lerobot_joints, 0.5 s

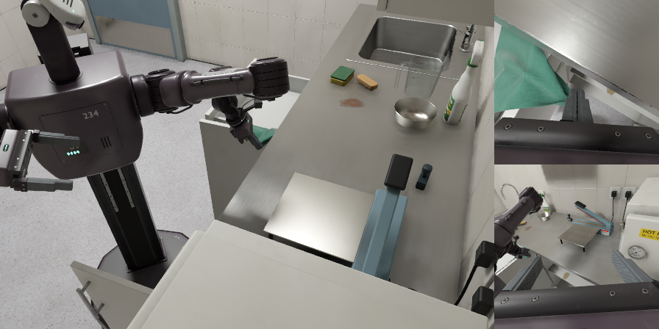R joints 70 49 -23 129 -65 22 -75, 373 -3 1272, 13 93 -34, 99 -16 -5, 110. L joints -66 128 -85 144 83 -33 -39, 45 505 884, 18 46 -87, 94 -33 3, 0. Torso joints 697. Camera 1027 155 1788, -69 22 -69, 34 94 -4
{"right_j1.pos": 70.2, "right_j2.pos": 48.5, "right_j3.pos": -23.2, "right_j4.pos": 129.0, "right_j5.pos": -65.0, "right_j6.pos": 22.3, "right_j7.pos": -75.4, "right_grip.pos": 100, "left_j1.pos": -66.0, "left_j2.pos": 128.2, "left_j3.pos": -85.0, "left_j4.pos": 143.7, "left_j5.pos": 83.0, "left_j6.pos": -33.4, "left_j7.pos": -38.6, "left_grip.pos": 0, "t1.pos": 696.8}

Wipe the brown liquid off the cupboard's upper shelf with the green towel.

{"right_j1.pos": 70.9, "right_j2.pos": 48.3, "right_j3.pos": -23.2, "right_j4.pos": 128.6, "right_j5.pos": -65.3, "right_j6.pos": 22.5, "right_j7.pos": -75.1, "right_grip.pos": 100, "left_j1.pos": -47.2, "left_j2.pos": 106.8, "left_j3.pos": -74.4, "left_j4.pos": 140.6, "left_j5.pos": 73.3, "left_j6.pos": -44.4, "left_j7.pos": -71.1, "left_grip.pos": 0, "t1.pos": 693.2}
